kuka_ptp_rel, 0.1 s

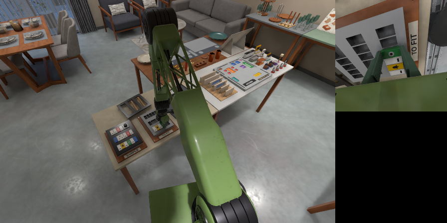R joints -8 61 122 7 -3 -111, 698 91 45, 0 -1 -100, -92 -39 0, 44. Torso joints 869. Head -11 49. Camera 14 180 988, 65 -12 -75, -18 -98 0

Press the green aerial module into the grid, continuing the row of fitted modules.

PTP_REL {A1 0.00, A2 0.12, A3 -0.13, A4 0.06, A5 0.05, A6 -0.06}
GRIP(36.9)
